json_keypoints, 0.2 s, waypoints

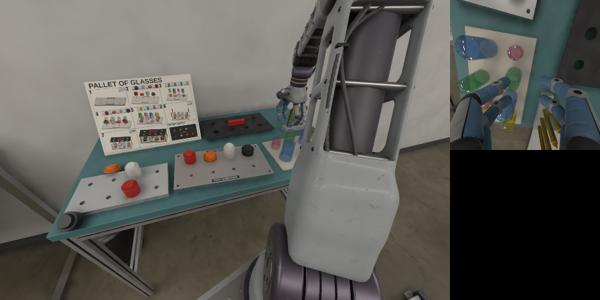R 706 -415 115, 0 0 -100, 100 -7 0, 47, tips 18 -32 147, 18 32 147, -18 32 147, -18 -32 147. Base. Camera 300 146 467, 66 -39 -64, -51 -86 0
{"arm": {"points": [705.7, -414.1, 234.5, 672.3, -412.2, 114.4, 739.5, -417.1, 114.6], "thumb": [18.2, -31.7, 146.9], "index": [18.4, 31.7, 146.9], "middle": [-18.4, 32.0, 147.0], "ring": [-18.4, -31.6, 146.9]}, "base": [0.0, 0.0, 0.000]}

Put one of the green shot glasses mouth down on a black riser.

{"arm": {"points": [679.1, -415.8, 223.5, 646.1, -414.2, 103.4, 712.6, -418.4, 103.6], "thumb": [18.2, -31.5, 146.9], "index": [18.4, 31.2, 146.9], "middle": [-18.4, 32.5, 147.0], "ring": [-18.4, -31.2, 146.9]}, "base": [0.0, 0.1, 0.000]}
